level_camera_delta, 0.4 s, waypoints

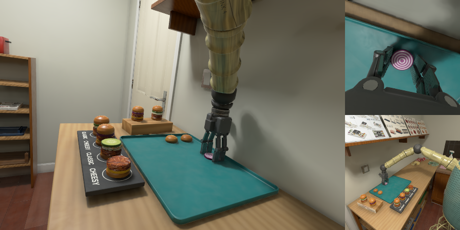R 188 262 654, 0 100 0, 48 0 -88, 57. Base. Camera 285, 3 21 98, 99 -14 0

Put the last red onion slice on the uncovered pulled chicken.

R500498501500500500492 B500500500
